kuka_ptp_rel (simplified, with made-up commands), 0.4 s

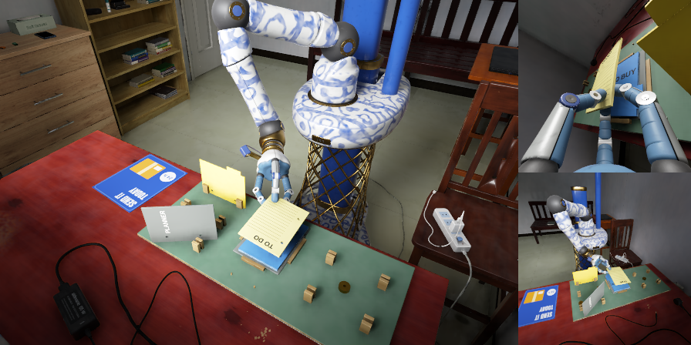R joints 41 66 19 134 124 73 -31, 515 39 836, 84 51 -19, -11 -18 -98, 12, tips 0 -5 144, 15 10 148, -15 10 147. Torso joints 521. Base. Camera 1037 323 1377, -67 -42 -61, -52 86 -2

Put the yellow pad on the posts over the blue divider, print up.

PTP_REL {A1 -0.52, A2 1.43, A3 -0.24, A4 -0.74, A5 0.47, A6 0.84, A7 -1.60}
GRIP(9.6)
SET_index({index_x 1.3, index_y -1.1, index_z -2.2})
SET_middle({middle_x 0.2, middle_y -2.5, middle_z -1.7})
